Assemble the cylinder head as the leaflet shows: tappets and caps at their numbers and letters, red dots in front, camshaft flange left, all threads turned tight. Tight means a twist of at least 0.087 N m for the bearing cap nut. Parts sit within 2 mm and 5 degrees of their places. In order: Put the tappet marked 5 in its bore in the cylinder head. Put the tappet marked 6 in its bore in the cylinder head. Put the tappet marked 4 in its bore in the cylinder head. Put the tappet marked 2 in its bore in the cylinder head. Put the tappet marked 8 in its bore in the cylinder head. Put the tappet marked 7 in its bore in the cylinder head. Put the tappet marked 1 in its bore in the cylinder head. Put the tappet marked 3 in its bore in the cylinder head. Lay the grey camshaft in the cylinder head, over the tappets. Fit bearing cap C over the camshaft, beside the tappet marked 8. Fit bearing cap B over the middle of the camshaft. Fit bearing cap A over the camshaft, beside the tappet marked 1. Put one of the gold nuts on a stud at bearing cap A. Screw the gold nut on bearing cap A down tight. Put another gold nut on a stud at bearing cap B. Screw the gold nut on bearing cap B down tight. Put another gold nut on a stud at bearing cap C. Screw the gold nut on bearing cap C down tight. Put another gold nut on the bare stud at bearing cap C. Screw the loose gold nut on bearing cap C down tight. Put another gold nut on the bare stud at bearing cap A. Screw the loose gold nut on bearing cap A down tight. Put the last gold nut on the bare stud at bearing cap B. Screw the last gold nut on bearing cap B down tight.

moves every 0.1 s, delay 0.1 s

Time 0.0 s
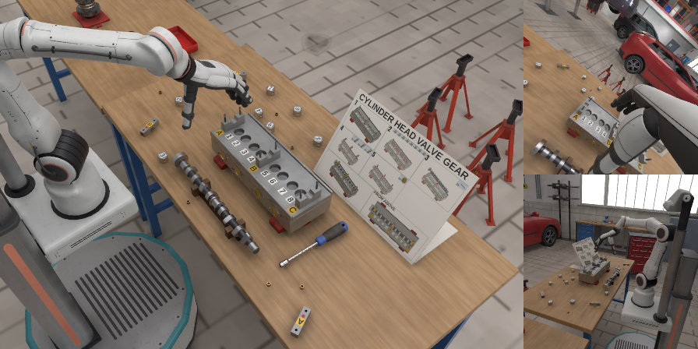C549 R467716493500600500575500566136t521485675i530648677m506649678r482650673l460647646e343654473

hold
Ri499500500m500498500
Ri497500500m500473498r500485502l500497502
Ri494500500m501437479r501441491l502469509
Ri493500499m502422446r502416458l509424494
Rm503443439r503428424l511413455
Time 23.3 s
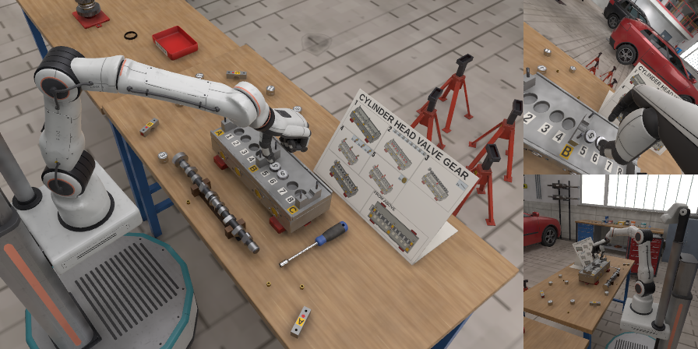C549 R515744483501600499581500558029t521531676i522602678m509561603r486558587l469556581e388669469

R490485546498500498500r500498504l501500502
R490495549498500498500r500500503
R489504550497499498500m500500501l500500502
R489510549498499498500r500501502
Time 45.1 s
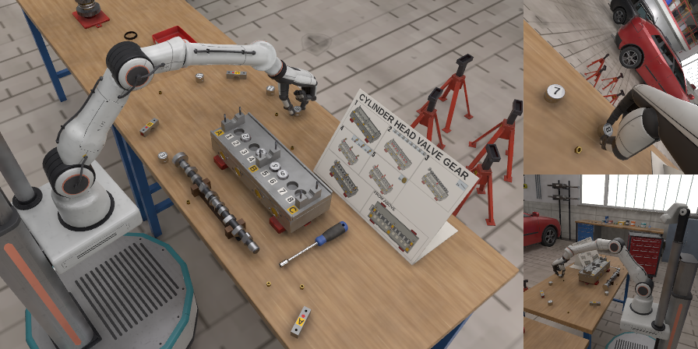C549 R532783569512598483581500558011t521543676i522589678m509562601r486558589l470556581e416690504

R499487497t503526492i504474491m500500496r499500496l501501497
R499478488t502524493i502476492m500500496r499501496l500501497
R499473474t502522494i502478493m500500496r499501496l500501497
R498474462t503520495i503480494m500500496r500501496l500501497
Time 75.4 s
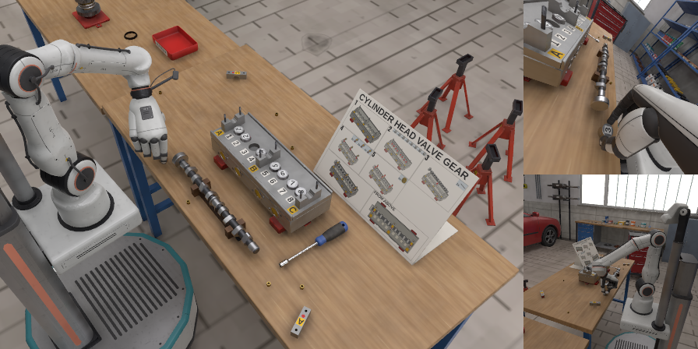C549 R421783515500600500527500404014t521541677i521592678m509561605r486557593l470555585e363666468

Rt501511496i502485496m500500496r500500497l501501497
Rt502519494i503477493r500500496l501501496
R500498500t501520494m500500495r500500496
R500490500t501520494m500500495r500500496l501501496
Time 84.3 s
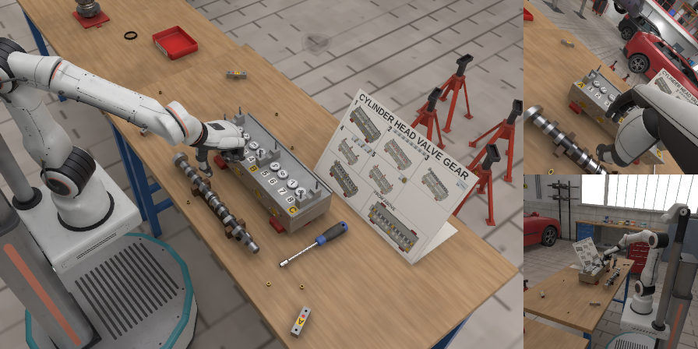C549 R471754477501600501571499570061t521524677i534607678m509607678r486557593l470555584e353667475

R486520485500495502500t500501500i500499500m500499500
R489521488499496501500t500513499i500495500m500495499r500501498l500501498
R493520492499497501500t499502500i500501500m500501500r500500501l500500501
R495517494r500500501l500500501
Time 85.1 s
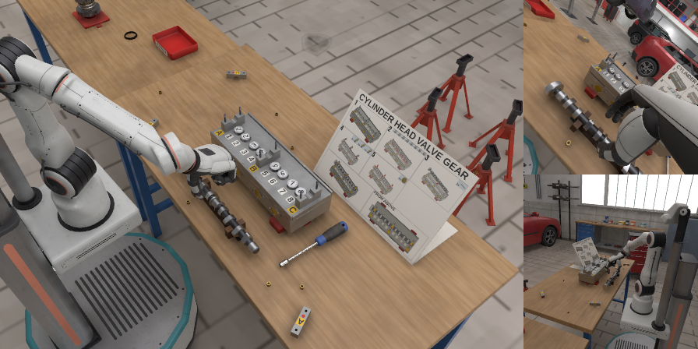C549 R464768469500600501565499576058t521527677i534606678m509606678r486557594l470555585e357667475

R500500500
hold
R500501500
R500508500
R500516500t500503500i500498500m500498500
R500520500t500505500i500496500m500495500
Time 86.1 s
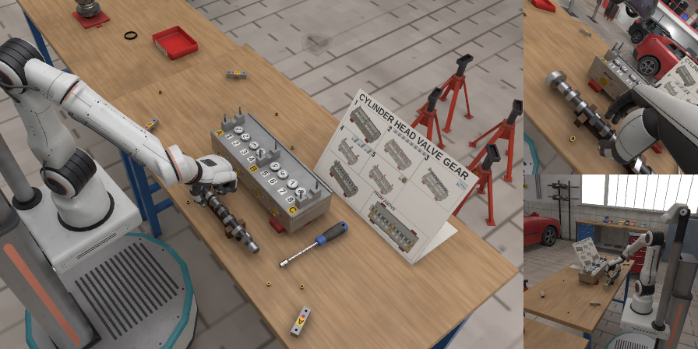C549 R464779469499600501565500576048t521532676i533602678m509601678r486557594l470555585e363666473

Rt500501500i500500501m500499500r501500500l501500500
Rt500509499i500496500m500495499r500500498l500500498
Rt499497501i500500501m500500501r500500501l500500501
Rt500502501i500494500m500496501
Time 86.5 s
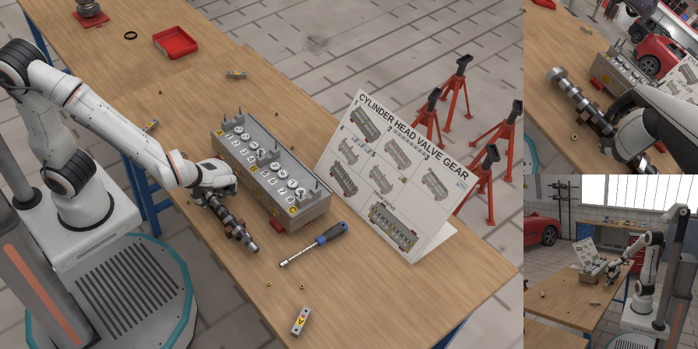C549 R464782469500600501565500576041t522536676i534600678m509599677r486557593l470555584e364666473

Rt500501501i500495500m500497501
R500500500500499500500i500494500m500495500r500500501
Rt500505500i500500499m500494500
Rt500505500m500495500
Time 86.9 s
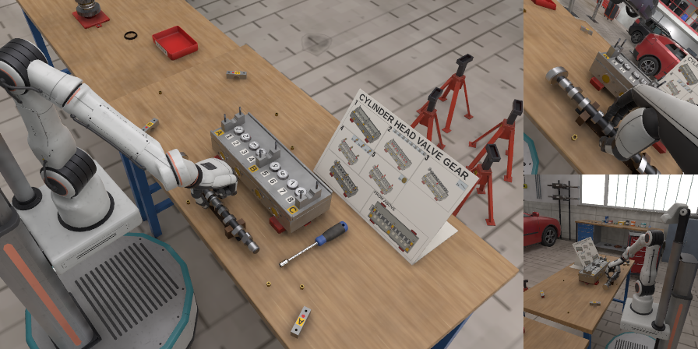C549 R464782469500600501565500576035t522539677i534596679m509594678r486557593l470556585e364666473

Rm501500500
Rt500500499i500499500m500498499
Rt500509497i499494499m500494497r500500498l501500498
Rt501518495i498489498m499488496r500500496l501500496
Rt502525493i498486497m500486495r500500496
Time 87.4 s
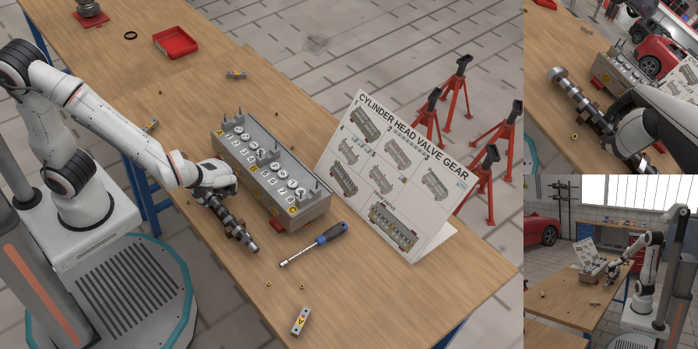C549 R464782469500600501564500577029t522543676i534596678m509591678r486557593l470556584e364666472

Rt502524493r500500496l501501496
Rt502524492i498486496m500490496r500500496l501501496
Ri498485496r500500496
Rr500501496l500501497
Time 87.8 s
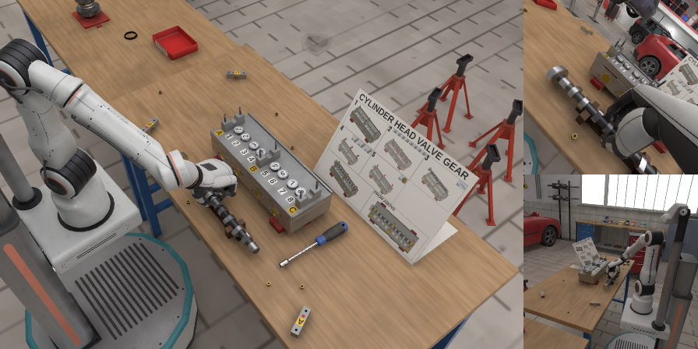C549 R464782469500600501564500577025t522545676i534595678m508587677r486557587l470557578e364666472

R500498501r500501496l500501497
R500493501
R500488501r499501496l500501497
R500480501
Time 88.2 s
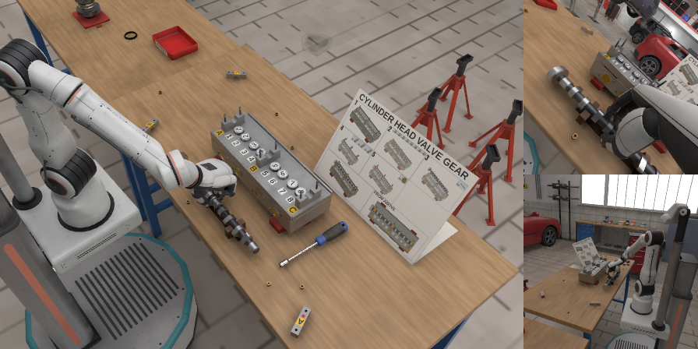C549 R464782469499600501564500577024t522545676i535594678m508587677r486557583l470558575e364666472

R501472500i497487497m500490496r499502498l500501498
R501464500
R500466500t502524492r500502499l500501499
R500474500
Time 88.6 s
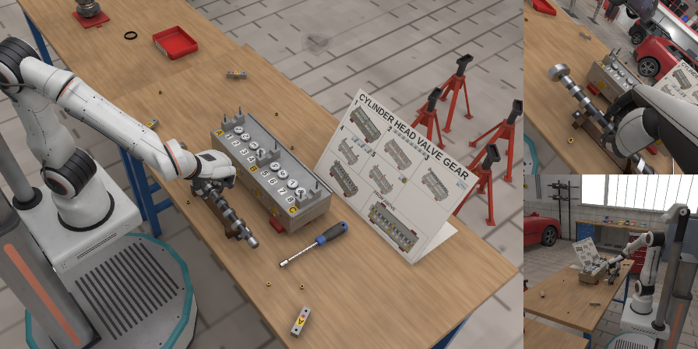C549 R464771469500600501564499577024t522545676i535595678m508587678r486559581l469559573e359667474

R500482500r500502499
R500488500
R500492500
hold
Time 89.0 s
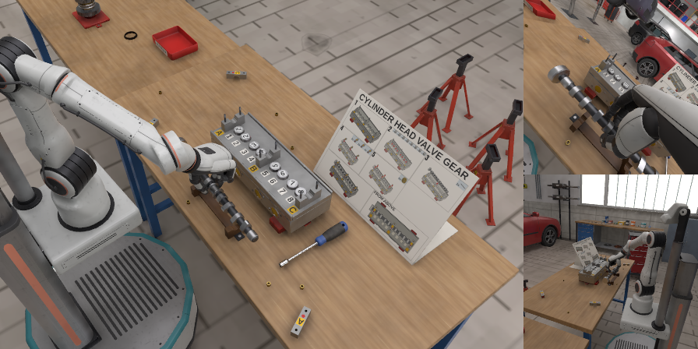C549 R464767469500600501564500577024t522545676i535595678m508587678r486561580l469560572e357667475

hold
R503491503
R507486506
R511480508499500500500
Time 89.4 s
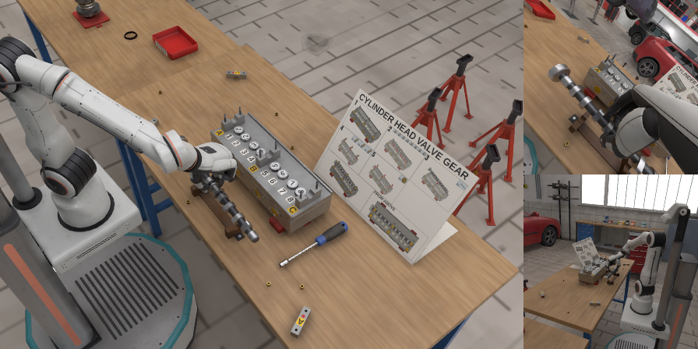C549 R465766470500600501564500577024t522545676i535595678m508587678r486561580l469560572e357667475

R514476510
R519472514
R522468516
R524466518500500500500
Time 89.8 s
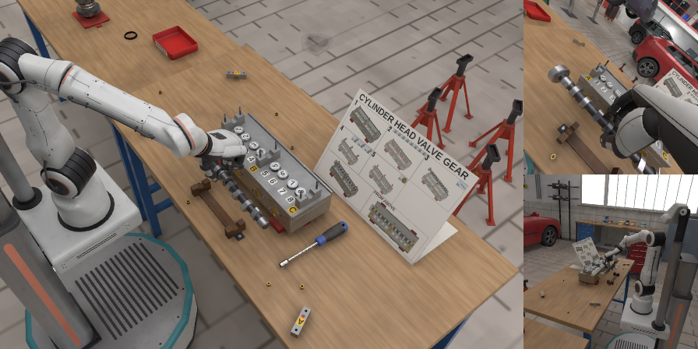C549 R473757475499600499564501577024t523545676i535595678m508587678r486561580l469560572e359667474

R524465518
R525464518500499500500
R526465518
R528470519
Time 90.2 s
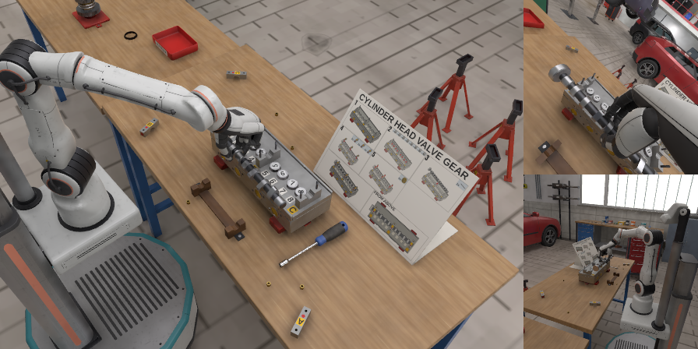C549 R484744483497600499563503577024t523545676i535595678m508587678r486561580l469560572e366666472

R529475521499500499500
R530485522
R528496521500499499500
R521507515
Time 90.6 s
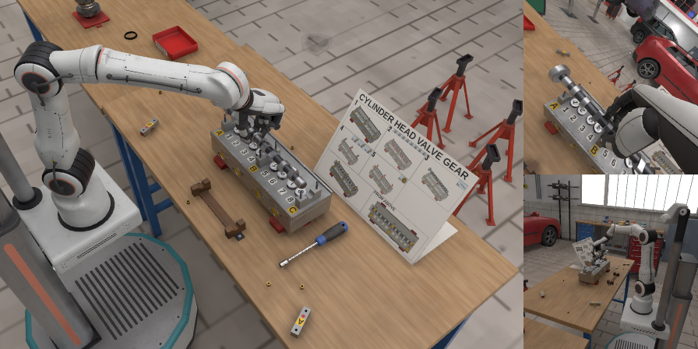C549 R497739493496600497563504577024t523545676i535595678m508587678r486561580l469560572e378667471

R511513508
R503512502
R500507500
R499501499
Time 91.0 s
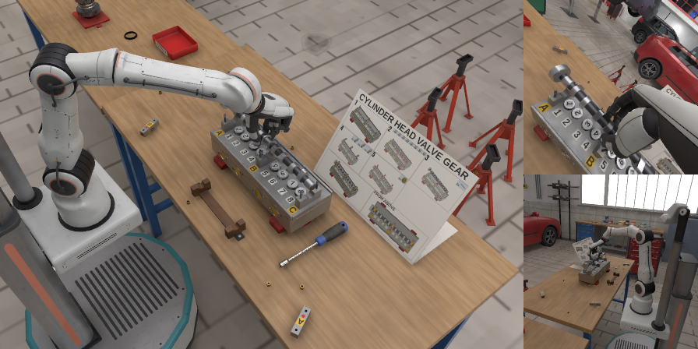C549 R502746496496600498563504578024t523546676i535595678m508588678r486561580l469560572e385669471

hold
hold
hold
hold
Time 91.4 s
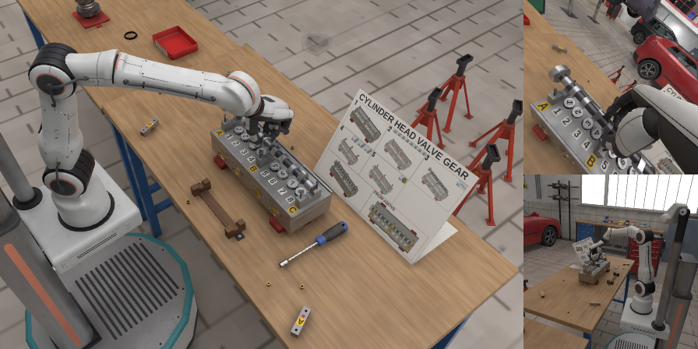C549 R502747496497600498563503578024t523546676i535595678m508587678r486561580l469560572e384668471

R498493500
hold
hold
hold
R498498500499500500500
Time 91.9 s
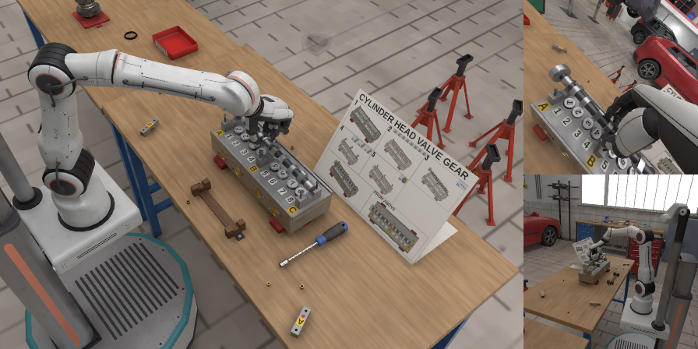C549 R502747496497600498563503578024t523546676i535595678m508587678r486561580l469560572e384668471

R498504500498499500500
R498507500
R498506500500500499500
R498504500
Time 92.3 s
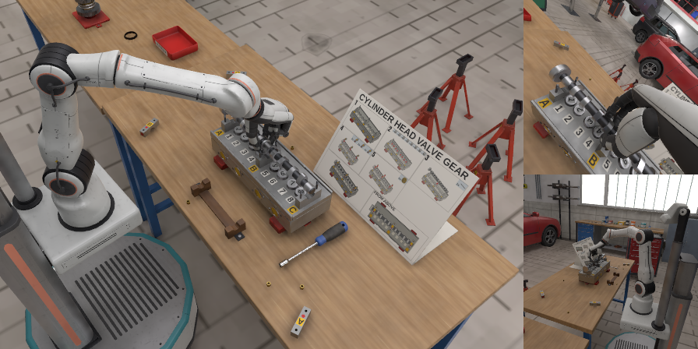C549 R501751496497600496562505578024t523546676i535595678m508587678r486561580l469560572e385669471

R498503500
R499503500
R499501500
hold
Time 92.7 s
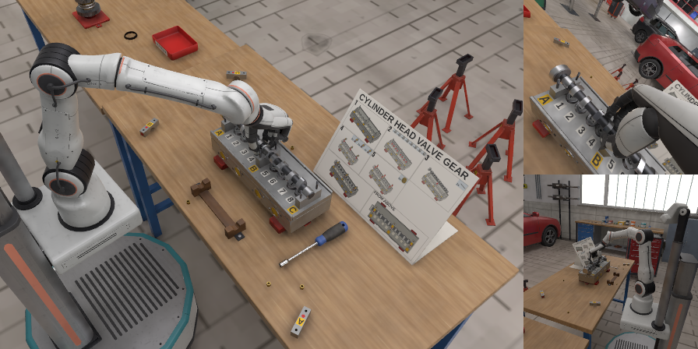C549 R501756496498600496562504578024t523546676i535595678m508587678r486561580l469560572e385669471

R498494500
hold
hold
R499500500t500512497i498493499m500494498
Rt500499500i500499500m500499500
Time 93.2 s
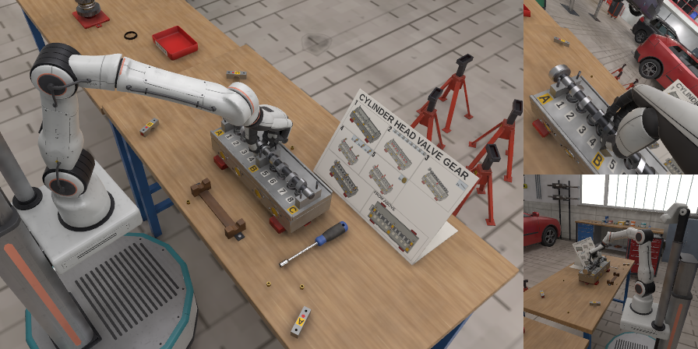C549 R501757496498600496562504578024t523546676i535595678m508587678r486561580l469560572e385669471

Ri500501500m500501500
Rt500499500i500502500m500502500
Rt500499500i500502500m500503500
Rt500498500i500503500m500504500
Rt499491500i499507499m501511500r500499502l501497503
Rt498489500i498507499m501512500r500497509l500498504
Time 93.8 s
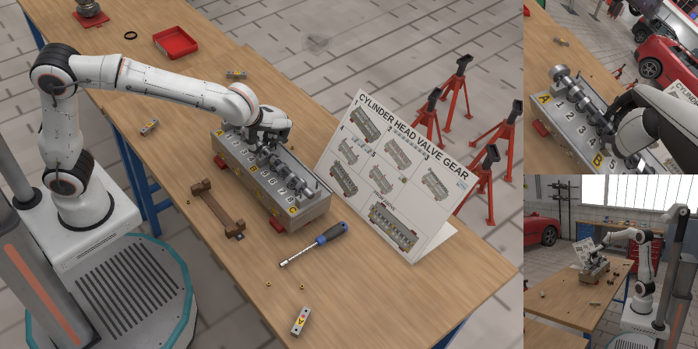C549 R501757496498600496562504578030t523543676i536598679m508590678r486561580l469560572e385669471

Rt498492500i499502499m502511499r500499507l501497508
Rt498494500i499497500m501502500r500499504l501499505
R499495499t498490500i500501500m500503500r500500503
R499489499t498483500i500508500m500507500l500500502
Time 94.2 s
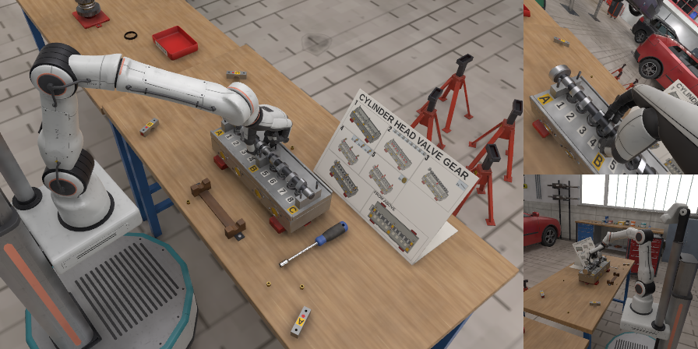C549 R501757496498600496562504578046t523535676i534603678m509603677r486559587l469556579e385669472

R500480499t497477500i500514500m500513500r500500503l500500502
R500473499t497480499i500510500r500500503l500500502
R500472499t499494500r500500503l501500502
R499477500t501504500l501500502
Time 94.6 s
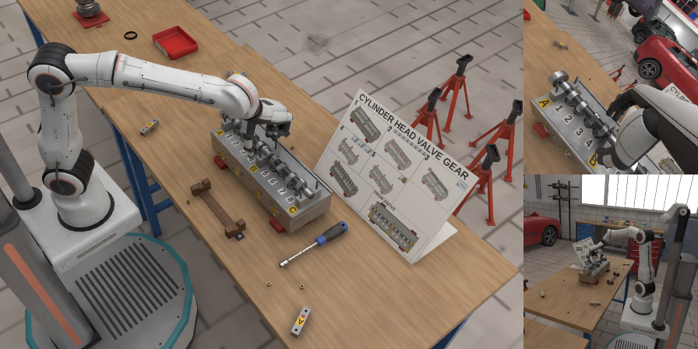C549 R501749496498600496562504578080t520513676i534614678m509613678r486558590l469556582e384668472

R499486500t501508501r500499502
Rl500499502
hold
hold
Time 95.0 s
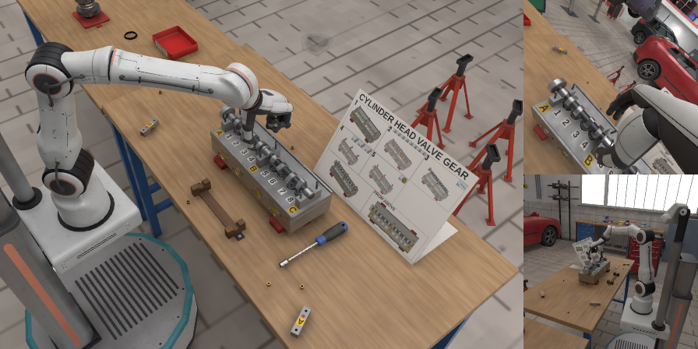C549 R501743496498600496562504578076t521517677i534615678m509615678r486558593l470556584e383668472

hold
Rt500499500i499502500m500499500
Rt500492501i497510502m499486496
Rt500480501i493522501m498459471
Rt501476501i492524500m499450443
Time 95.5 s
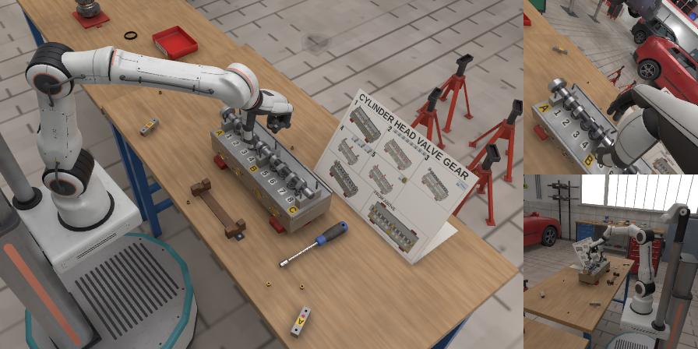C549 R501743496498600496562504578079t521514677i532622679m509606675r486557593l469555585e383668472

Rt501477498i492522497m500465437
Rt500484497i494512497m501490461
Rm501499484
Rm501499495
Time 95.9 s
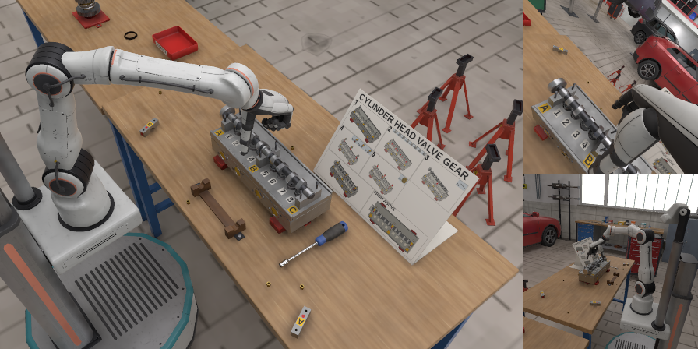C549 R501743496498600496562504578097t521487676i522648677m508563610r486557593l469555585e383668472

hold
R498498505500501500500t500510501i500495501
R497497513500503500500t500516502i500490502m500500499
R495496526500505500500t500516501i500489501
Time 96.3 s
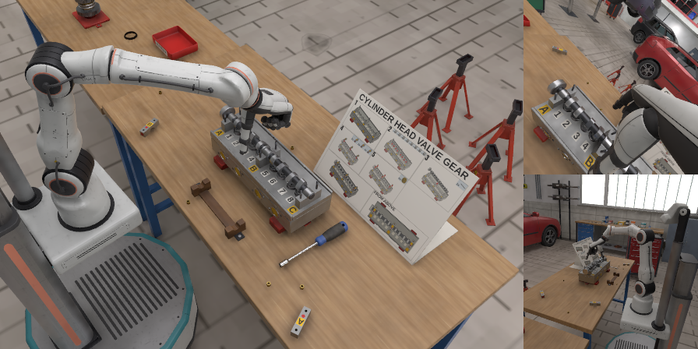C549 R501742498498600497563504577092t521490676i522645677m509561606r486557593l469555585e383668472

R492495539500508500500t500512500i500488500
R490493546500510499500t500509500i500489500
R489492551500511498500i500495500
R489493553500512499500t500503500i500494500
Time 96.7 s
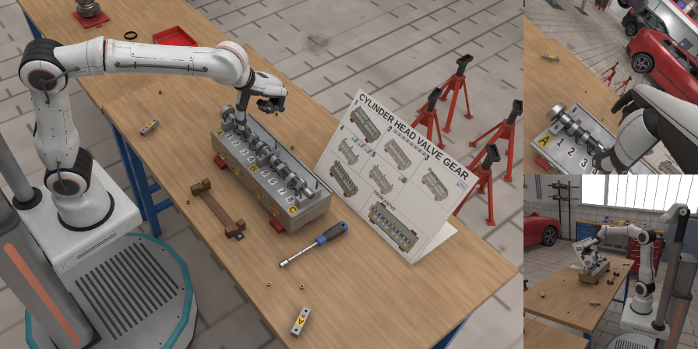C549 R498740515497600497573505568068t521506677i522629678m509562606r486557593l469555585e378667474

R489494553501511499500t500506500i500494500m500500499r500500499l501500499
R489497553501511499500t500501500i500498500m499500500r500500501l501500500
R489500553501512499500t500499500i499500500m499500500
R489505552502511498500m500500501r500500501
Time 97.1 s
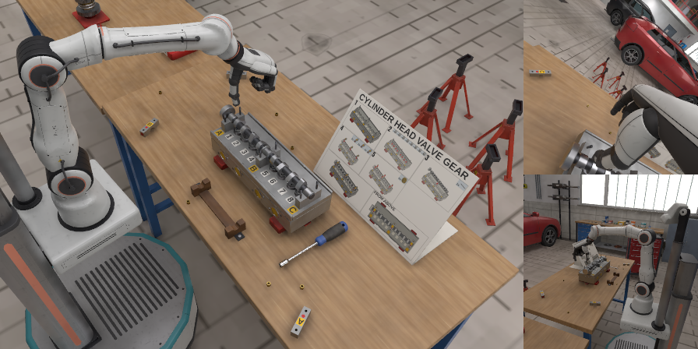C549 R493739538497600497584504554062t521510677i522625678m508562605r486557594l470555584e375667476

R489512550501510498500
R489518549501511499500
R490521548501511499500
R490521547501510499500
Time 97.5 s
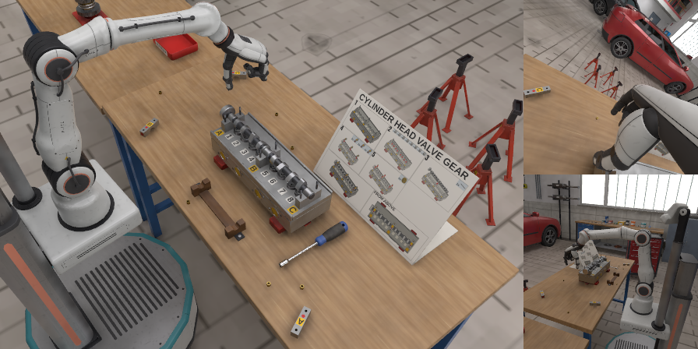C549 R489745561498600498592503538064t521508677i521625678m509562606r486557594l470555585e379668482

R490521548501510499500
R490522547501510499500
R490522546502510499500
R490522546501510499500
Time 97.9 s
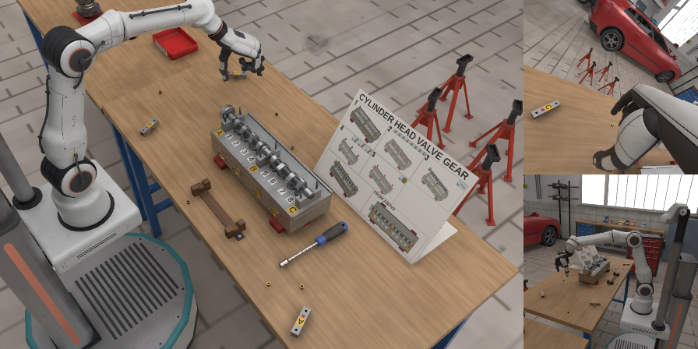C549 R484755582498600499597502523064t521508677i521625678m509562606r486557594l470555585e385671493

R490522547501511499500
R490521547501511499500
R490521548501510499500
R491522546500509499500
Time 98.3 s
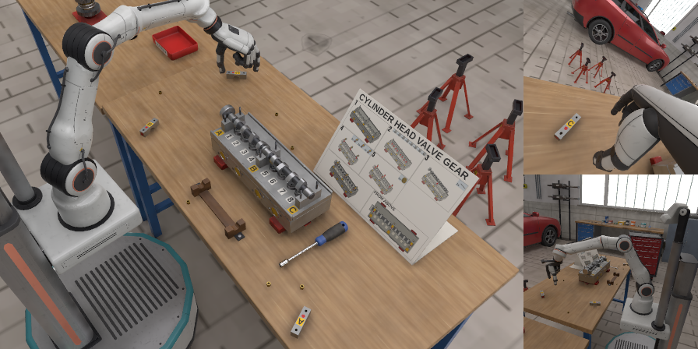C549 R480765604499600500600501506064t521508677i521625678m509562606r486557594l470555585e391679509

R491523542500509500500
R493522533501507500500
R496519521501504499500
R498513509501502499500
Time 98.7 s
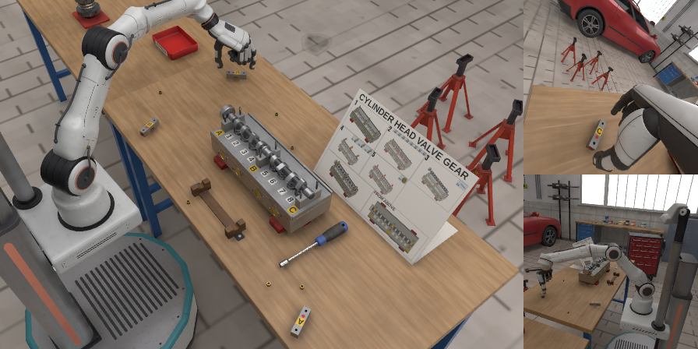C549 R477775621499600499600501494064t521508677i521625678m509562606r486557594l470555585e395692527

hold
R500500499
hold
hold
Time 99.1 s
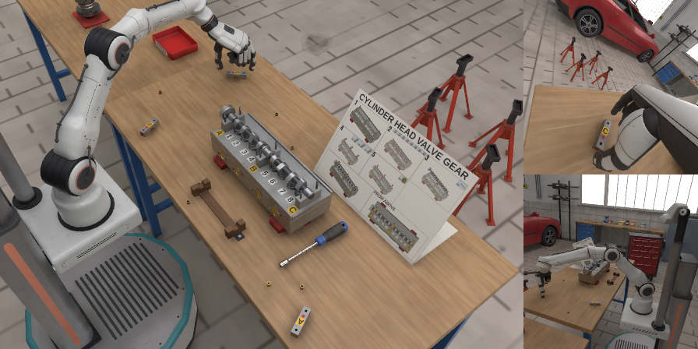C549 R477777622500600500600500493064t521508677i521625678m509562606r486557594l470555585e395695529

hold
hold
R501499498
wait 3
R500505498t500505500i500494500
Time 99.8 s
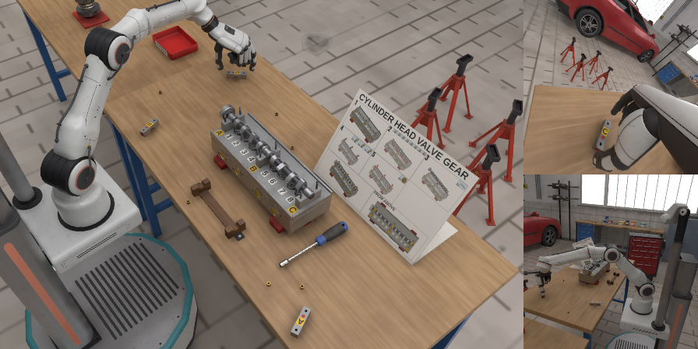C549 R477778622500600500600500493064t521508677i521625678m509562606r486557594l470555585e396694529

R499512498t500511500i500489500
R499515498t500511500i501488500
R499513498t500511500i501488500
R499507498t500509500i500495500
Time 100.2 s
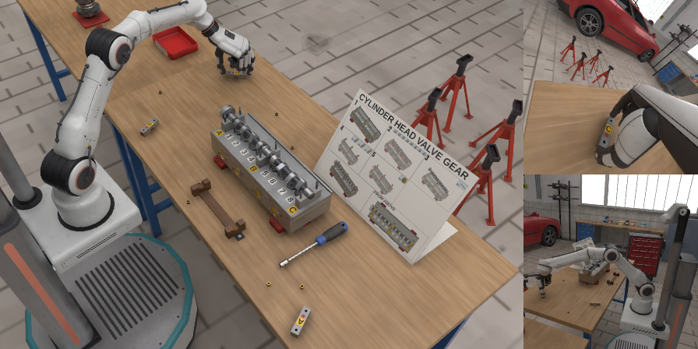C549 R477783622500600500600500493049t521518677i521614678m509562606r486557594l470555585e396695530

Rt500504500i500494500m500500499r500500499l500500499
Rt501518498i502481498m500500496r500500496l500501497
Rt502531494i503466493m500499495l501500496
Rt502535493i504463492m500500495r500500496l501501496
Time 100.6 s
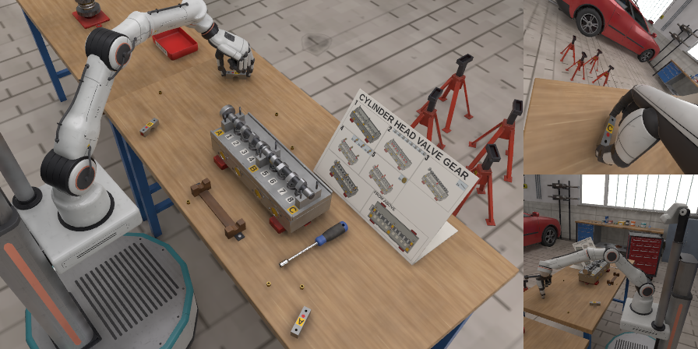C549 R477784622500600500600500493045t521520677i521612678m509562603r486557592l470556583e396695530

Rt502538492i504460491m500500495r500500496l501501496
R500497499m500500495r500500496
R501490497m500500496r500500496l500501497
R502481492t503537492i505463491m500500496r499501496l500501497
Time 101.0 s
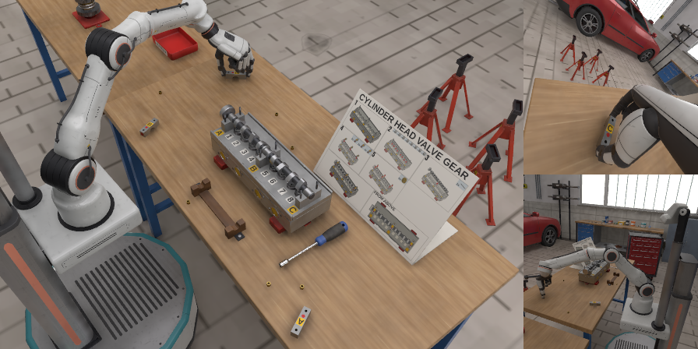C549 R477784622500600500600500493044t521521677i521611678m509562597r486557587l470557578e396695530

R507474479500498500500t503535493i505465492m500500496r499501496l500501497
R511473465500496500500t502533494i504466493m500500496r500501496l500501497
R515474455501494501500t502532494i503467493m500501496r500501497l500501497
R515477451500494501500t502531494i503468493r500501497
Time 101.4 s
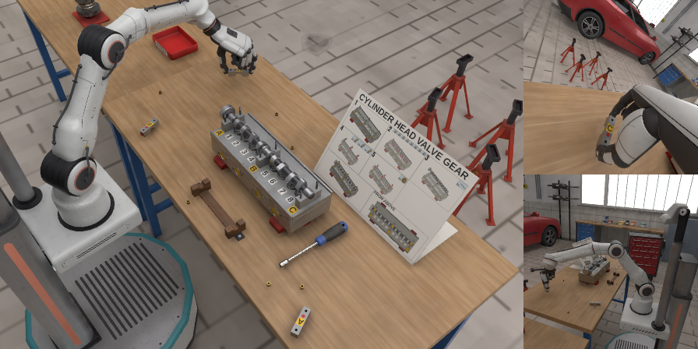C549 R480773611500600500600500497044t521521677i522611678m509562592r486558582l469558574e395688522

R516479449500495500500i503469494m500502498r499502498l500501498
R516480451500495500500t502530495m500502498
R516479450499494500500r499502499
R515479451499494500500
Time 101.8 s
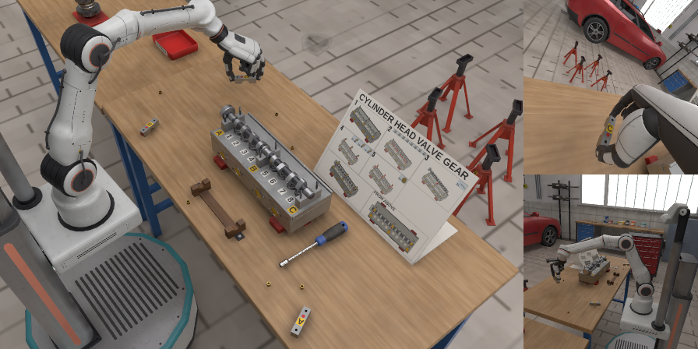C549 R488765589500600500600500507046t521520677i521611678m509564589r486560580l469559572e391677505

R515479451500495500500
R516479450500495500500
R517479449499495500500t502529495i503470495
R516479451499495500500
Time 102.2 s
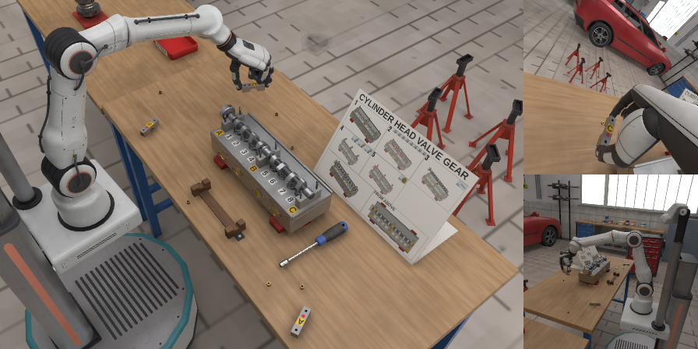C549 R495756567500600500599500516046t521520677i521611678m509564589r485560580l469559572e387671492

R516479450499495500500
R516479450500495500500
R515481451500494500500t502528495i504471494
R515482450499494500500i503472495
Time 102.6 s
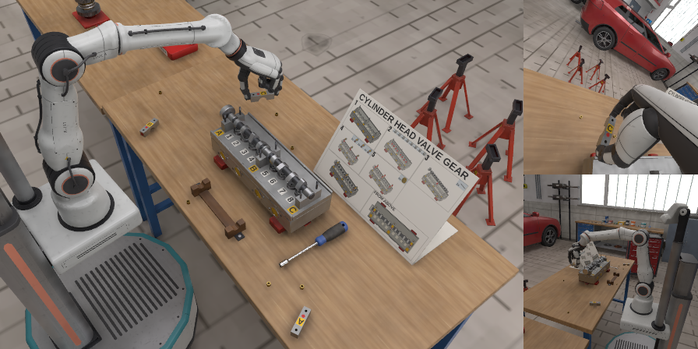C549 R502747546500600500597500524046t521520677i521611678m509564589r485560580l469559572e383669482

R516484448499495500500t501527496
R516486448500495500500t502528495i503471494
R516488449500494500500
R517488448499494500500
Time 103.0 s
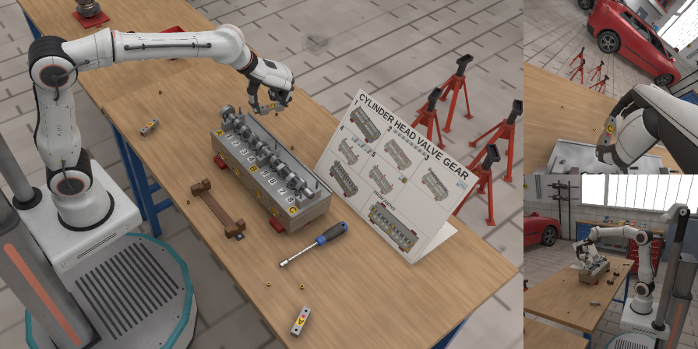C549 R509741523500600500594500533046t521520677i521611678m509564589r485560580l469559572e381668477

R516490448499494500500t502530495i503471494
R516491449499494500500t502532494i503470494
R517493447499494500500i503469494
R516497448500494500500
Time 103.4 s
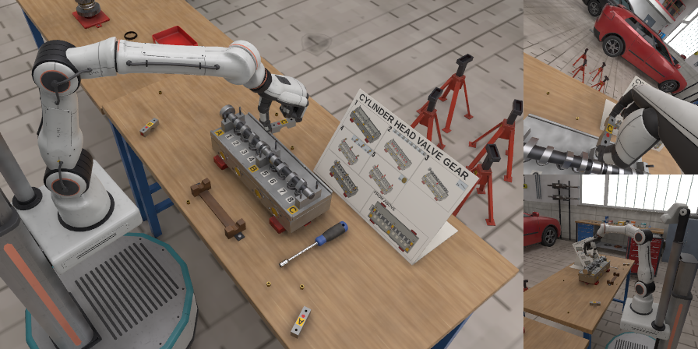C549 R517736500500600500591500542046t521520677i522610678m509564589r485560579l469559572e385669474

R517499446500494500500
R516500447499494500500
R517500447499494500500
R516500449500495500500
